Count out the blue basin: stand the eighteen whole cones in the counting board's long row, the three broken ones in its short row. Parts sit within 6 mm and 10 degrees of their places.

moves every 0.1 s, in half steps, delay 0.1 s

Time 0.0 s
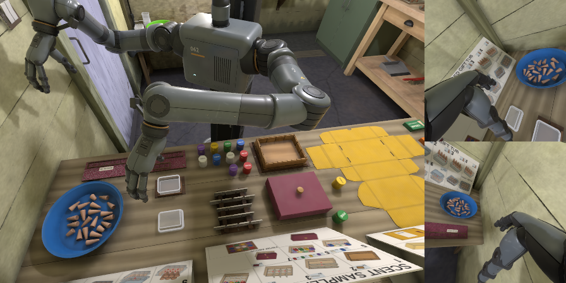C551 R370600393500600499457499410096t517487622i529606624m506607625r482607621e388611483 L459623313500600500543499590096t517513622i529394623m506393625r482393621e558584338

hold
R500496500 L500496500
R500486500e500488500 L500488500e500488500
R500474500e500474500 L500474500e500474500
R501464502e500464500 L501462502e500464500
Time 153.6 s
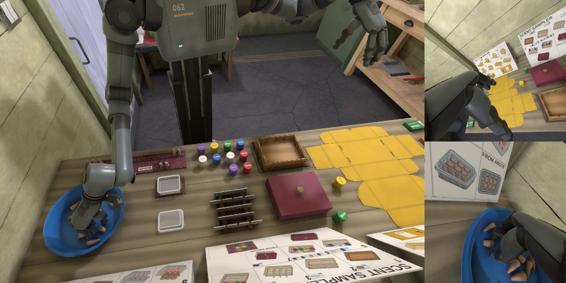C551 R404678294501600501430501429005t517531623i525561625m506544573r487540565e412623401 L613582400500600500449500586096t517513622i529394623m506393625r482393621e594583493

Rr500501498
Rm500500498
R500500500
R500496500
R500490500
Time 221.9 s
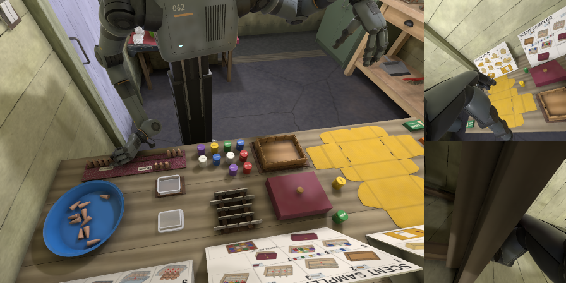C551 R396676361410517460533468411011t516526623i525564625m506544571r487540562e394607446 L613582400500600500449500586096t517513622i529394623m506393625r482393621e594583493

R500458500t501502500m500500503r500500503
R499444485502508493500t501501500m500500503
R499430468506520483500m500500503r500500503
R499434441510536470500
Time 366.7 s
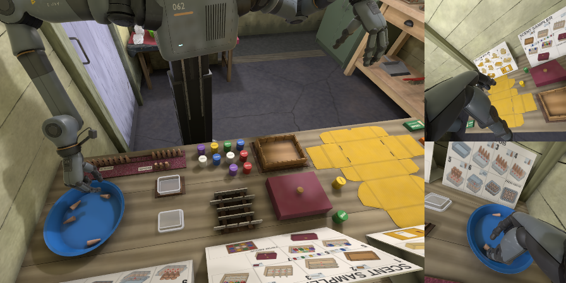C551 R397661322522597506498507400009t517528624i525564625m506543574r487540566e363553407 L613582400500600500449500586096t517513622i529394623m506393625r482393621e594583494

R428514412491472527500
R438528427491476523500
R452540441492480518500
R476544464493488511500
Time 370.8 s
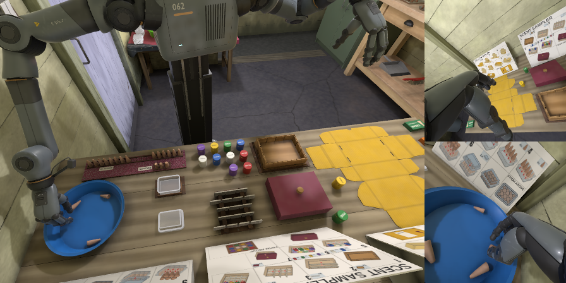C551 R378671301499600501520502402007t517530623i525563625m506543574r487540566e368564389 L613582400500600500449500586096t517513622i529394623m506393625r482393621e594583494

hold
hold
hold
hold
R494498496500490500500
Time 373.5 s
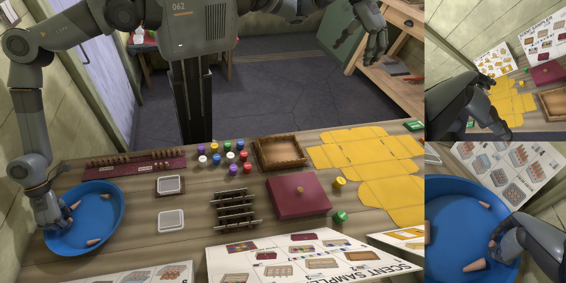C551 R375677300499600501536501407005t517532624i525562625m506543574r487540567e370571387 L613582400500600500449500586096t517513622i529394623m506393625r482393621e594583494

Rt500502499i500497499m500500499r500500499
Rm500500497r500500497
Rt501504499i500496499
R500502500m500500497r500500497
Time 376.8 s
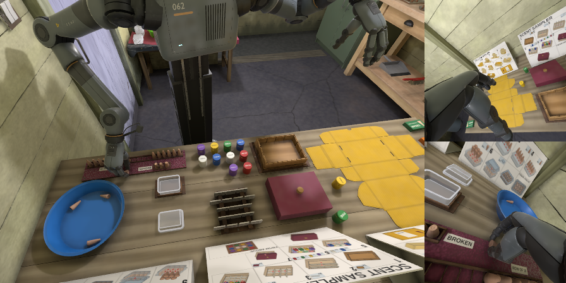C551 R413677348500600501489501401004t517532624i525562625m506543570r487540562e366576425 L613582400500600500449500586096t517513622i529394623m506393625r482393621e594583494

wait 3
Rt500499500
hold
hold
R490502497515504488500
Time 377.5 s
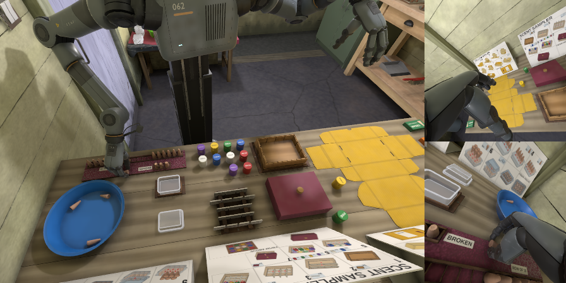C551 R413677348500600501489501401007t517530624i525564625m506543570r487540562e366576425 L613582400500600500449500586096t517513622i529394623m506393625r482393621e594583494

R483504494525508476500
R484504491523508476500t500499500m500500501r500500501
R487504494519508482500t500499500m500500503r500500502
R493502498t500499500r500500503
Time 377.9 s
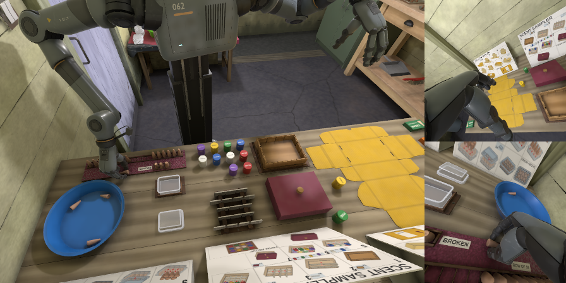C551 R411678347515598516485518403007t517530624i525564625m506543571r487540563e364570418 L613582400501600500449500586096t517513622i529394623m506393625r482393621e594583494

R498500501503502497500t500499500m500500503r500500503
hold
hold
hold
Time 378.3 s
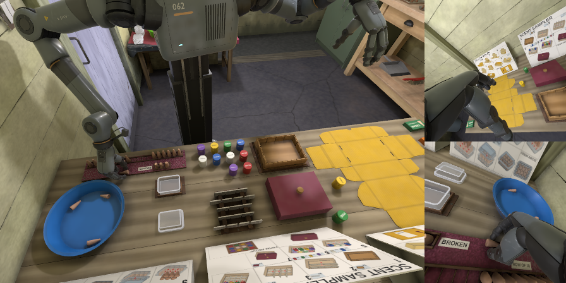C551 R410678347519597518484521404008t516529624i525564625m506543574r487540566e364567415 L613582400500600500449500586096t517513622i529394623m506393625r482393621e594583494

R500500500
Rt501503500i500497500
R501498497t500505500i499495500
R502496493501502502500t500505500i499494500
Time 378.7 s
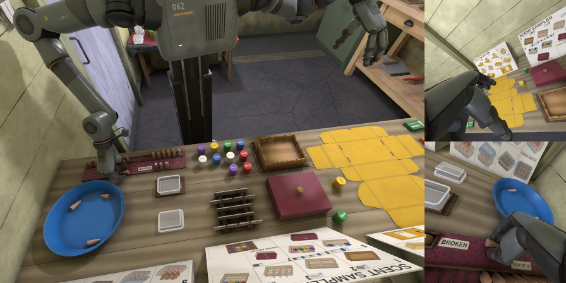C551 R410678347519597518484521404006t517530624i525562625m506543574r487540566e364567415 L613582400500600500449500586096t517513622i529394623m506393625r482393621e594583494

Rt500505500i499494500
R501500497500500500500t500502500i500497500
Rt501503499i500496498m500500499r500500499
Rm500500498r500500498
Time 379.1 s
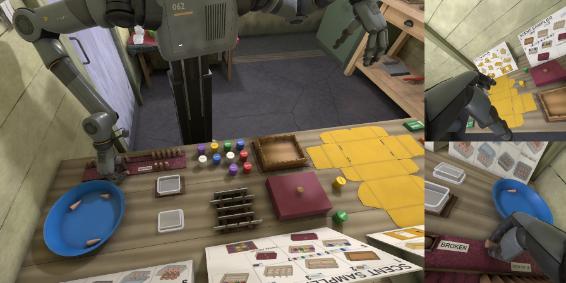C551 R411677346518597518483521404002t516533624i524558626m506543574r487540566e364567414 L613582400500600500449500586096t517513622i529394623m506393625r482393621e594583494

Rt501506498i500494498m500500497r500500497
R500498500t501506499
R500492500
R498476501m500500498r500500499
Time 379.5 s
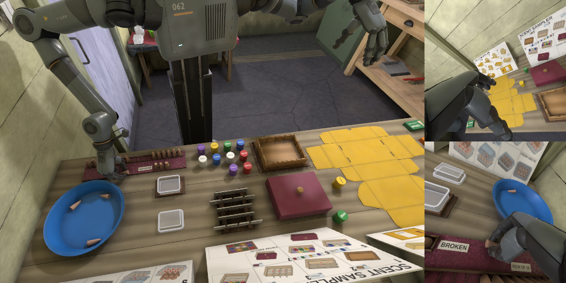C551 R411677346518597518483521404001t516533624i524558625m506543572r487540563e364567414 L613582400500600500449500586096t517513622i529394623m506393625r482393621e594583494

R498460501499500503500
R502442506495492515500
R507430512492484531500e495436482
R515444522486474548500e500464472
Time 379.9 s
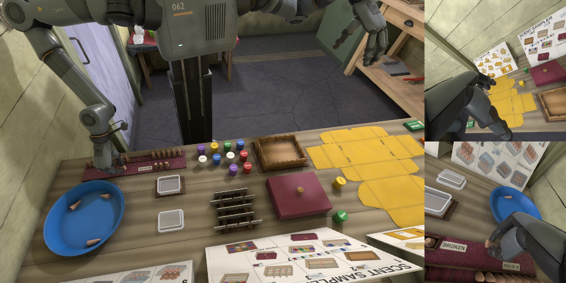C551 R411667347510598516485518403001t516533624i524558625m506543570r487540563e363560414 L612582400501600500449500586096t517513622i529394623m506393625r482393621e594583494

R521468526478466562500
R519484527474464566500
R518496530471464564500
R518502532467464564500
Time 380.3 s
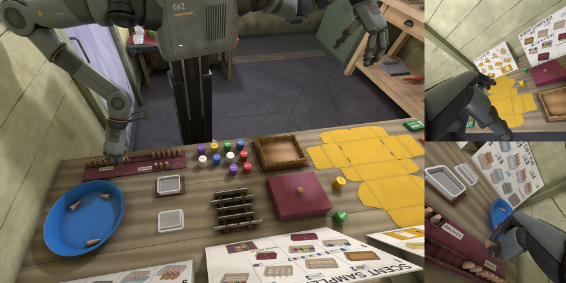C551 R413660352464593497506499400001t516533624i524558625m506543570r487540563e363560410 L613582400500600500449500586096t517513622i529394623m506393625r482393621e594583494

R517506534462466564500
R516510537459468561500
R513514536457468557500
R511522534453470556500
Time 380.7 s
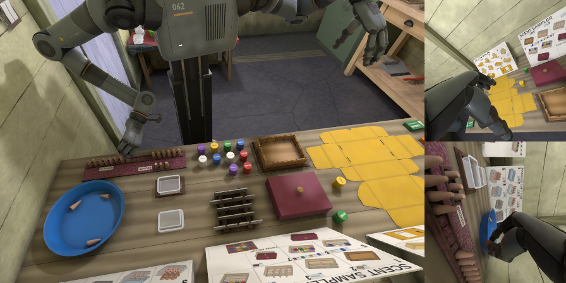C551 R415660358432561460536480409001t516533624i524558625m506543570r487540563e368582416 L613582400500600500449500586096t517513622i529394623m506393625r482393621e594583494

R509532535450470553500
R508548531455474545500
R507558523464480535500
R504552511479488519500
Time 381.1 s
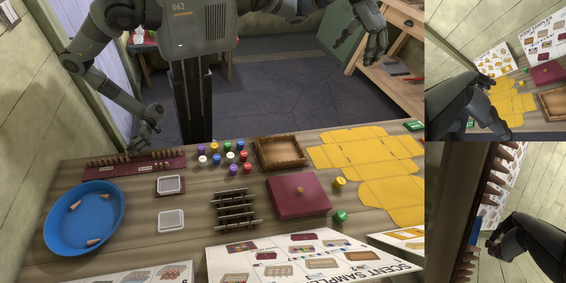C551 R417667364429514431563470428001t516533624i524558625m506543570r487540563e377598420 L613582400500600500449500586096t517513622i529394623m506393625r482393621e594583494

R501538504494496507500
R500520500
hold
hold
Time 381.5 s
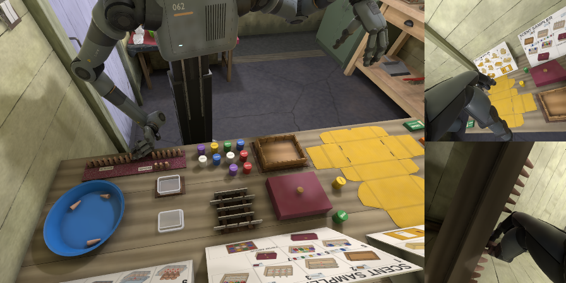C551 R418673365431506428567470433001t516533624i524558625m506543570r487540563e383605420 L613582400500600500449500586096t517513622i529394623m506393625r482393621e594583494

hold
R497502499499500498500
R498506501497500499500
R500510500497500499500
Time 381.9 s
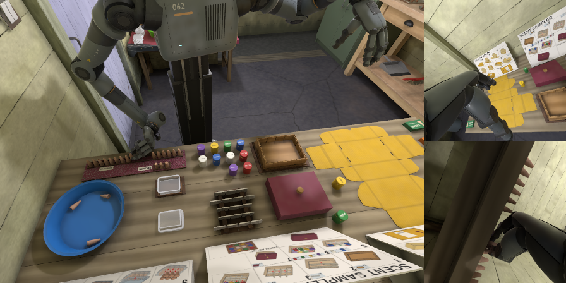C551 R417674365431506428567469433001t516533624i524558625m506543570r487540563e383605420 L613582400500600500449500586096t517513622i529394623m506393625r482393621e594583494

R500512500497500497500
R500512500
R500512500
R500508500
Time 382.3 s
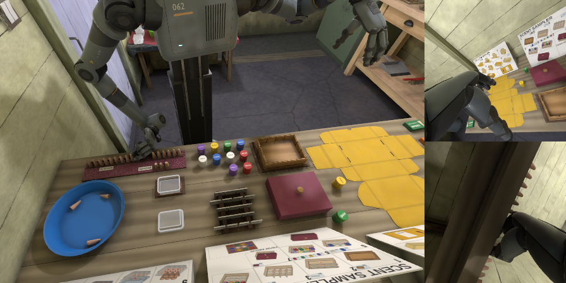C551 R417676365431506428567467433001t516533624i524558625m506543570r487540563e385607420 L613582400500600500449500586096t517513622i529394623m506393625r482393621e594583494

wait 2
Rt501504499i500496499
Rt500501500i500499500
Rt500499500i500501500
Rt500498500i500501500
Rt500498500i500502500
Rt500497500i500502500
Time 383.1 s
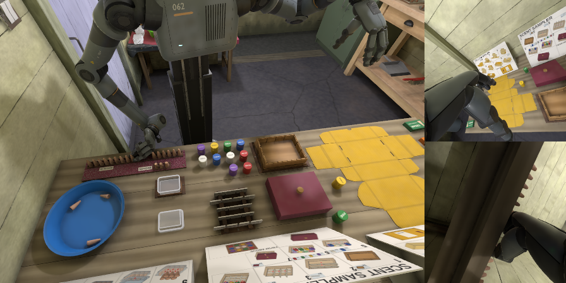C551 R417677365431506428567467433003t516532624i525560626m506543570r487540563e386608420 L613582400500600500449500586096t517513622i529394623m506393625r482393621e594583494

Rt501495500i501505500m500500501r500500501
Rt501496500m500500503r500500502
Rm500500504r500500503
Rt501499500
Ri500500499m500501502r500500502
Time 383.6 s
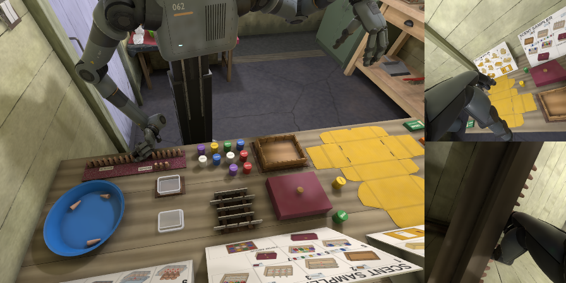C551 R417677365431506428567467433009t516528624i525564626m506543572r487540564e386608420 L613582400500600500449500586096t517513622i529394623m506393625r482393621e594583494

Rt502499499
hold
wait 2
R500486500t501500501
R500470500
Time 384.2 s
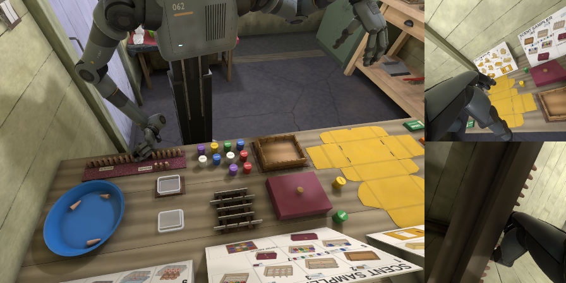C551 R417677365431506428567467433010t517527623i525564625m506544574r487540566e386608420 L613582400500600500449500586096t517513622i529394623m506393625r482393621e594583494

R500462500t500501501
R498458494502502499500e477474490
R490452468511510489500
R483448434523520476500
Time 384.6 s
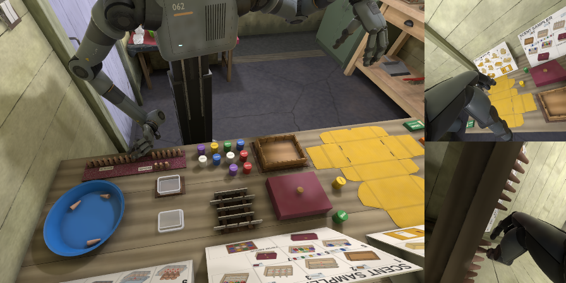C551 R417669364430507429566467433010t517528624i525564625m506544574r487540566e381603420 L613582400500600500449500586096t517513622i529394623m506393625r482393621e594583494

R478458403531528463500
R474472386535534452500
R471482378535536446500
R470488377533536445500e487474460
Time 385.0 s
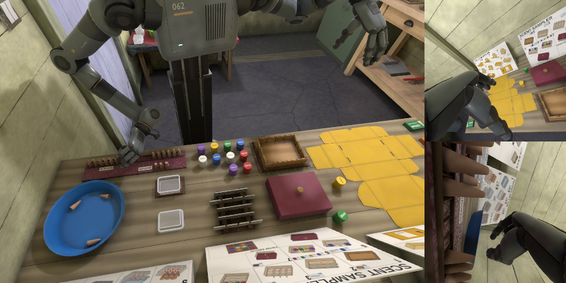C551 R412662346424539449542470414010t517528624i525564625m506544574r487540566e374593415 L613582400500600500449500586096t517513622i529394623m506393625r482393621e594583494

R468492377527536443500e493482458
R467494378522538440500e500492461
R465496379519538437500e505500464
R463500379514538437500e510506460
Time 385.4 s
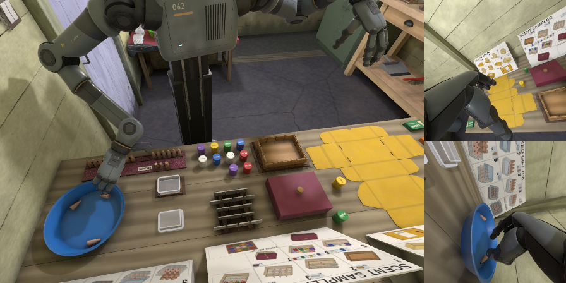C551 R406661320440578481504479402010t517528624i525564625m506544574r487540566e372589406 L613582400500600500449500586096t517513622i529394623m506393625r482393621e594583494

R462508382508538437500e518516457
R461518386503538439500
R466532406500532449500
R474544431498524460500
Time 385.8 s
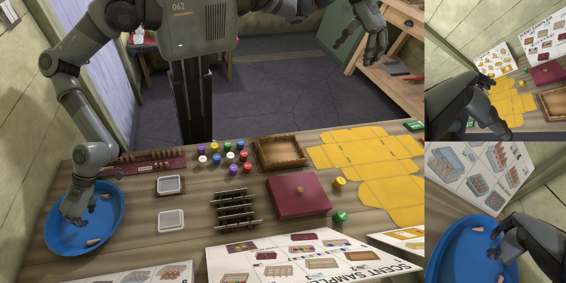C551 R399663295481598499469493405010t517528624i525564625m506544574r487540566e376592396 L613582400500600500449500586096t517513622i529394623m506393625r482393621e594583494

R483544461498514477500
R493536488
R498522501
hold
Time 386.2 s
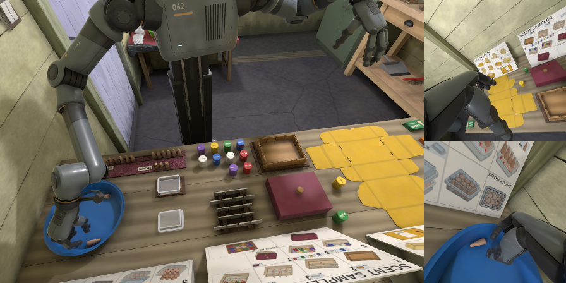C551 R396671285500600500458500409010t517528624i525564625m506544574r487540566e381598391 L613582400500600500449500586096t517513622i529394623m506393625r482393621e594583494

R498502501
hold
hold
hold
R498510501
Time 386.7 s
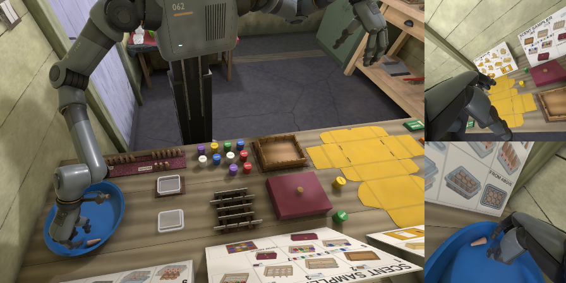C551 R396672285500600499457499410010t517528624i525564625m506544574r487540566e382599391 L613582400500600500449500586096t517513622i529394623m506393625r482393621e594583494

R497522499
R499522498499500498500
R502516499
R503510503
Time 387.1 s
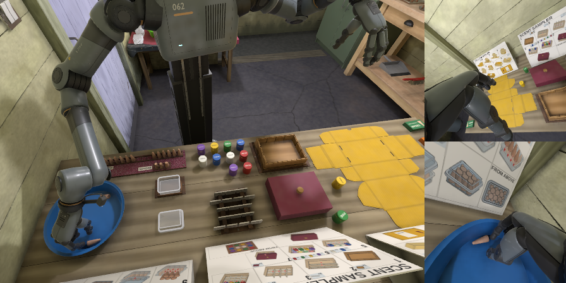C551 R396676285500600499457499410010t517528624i525564625m506544574r487540566e383600391 L613582400500600500449500586096t517513622i529394623m506393625r482393621e594583494

R507504506
R508500516
R513500527
R513500534
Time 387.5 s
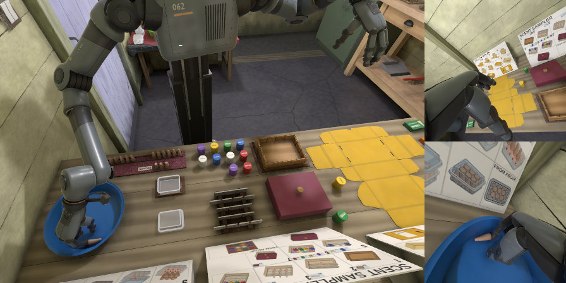C551 R397677288500600499457499409010t517528624i525564625m506544574r487540566e383601392 L613582400500600500449500586096t517513622i529394623m506393625r482393621e594583494

R512496532e487494522
R506486517e486488509
R501478502
R499484496
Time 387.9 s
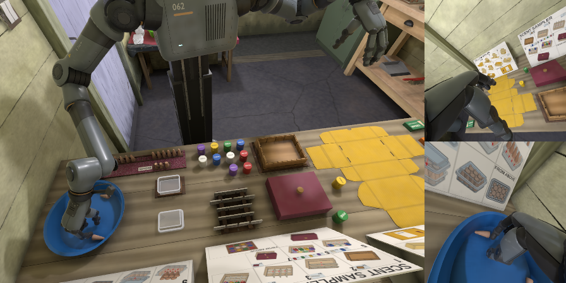C551 R399675293500600499457499410010t517528624i525564625m506544574r487540566e381600397 L613582400500600500449500586096t517513622i529394623m506393625r482393621e594583494

R499494498
hold
hold
R499492498
R500486494501498497500
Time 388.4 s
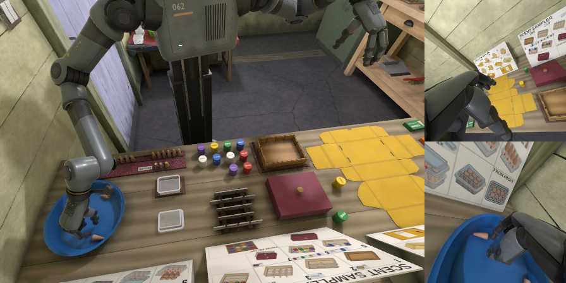C551 R399674292500600499457499410010t517528624i525564625m506544574r487540566e380599397 L613582400500600500449500586096t517513622i529394623m506393625r482393621e594583494

R500488478501490491500
R504494464501482485500
R501500470501486487500
R500506483501492491500
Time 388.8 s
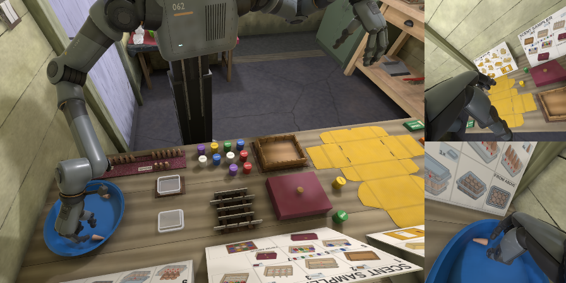C551 R400671288506600500464502407010t517528624i525564625m506544574r487540566e379596394 L613582400500600500449500586096t517513622i529394623m506393625r482393621e594583494

R500506496
hold
hold
R500500500
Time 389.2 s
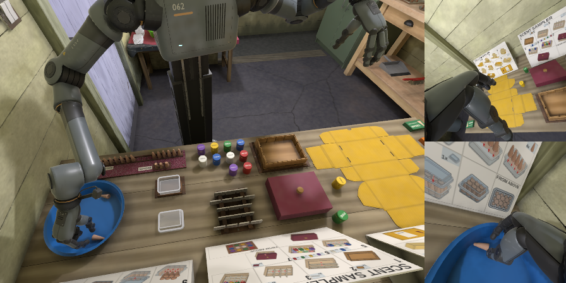C551 R400672286510599501468504406010t517528624i525564625m506544574r487540566e380596392 L613582400500600500449500586096t517513622i529394623m506393625r482393621e594583494

hold
hold
hold
hold
R500508500
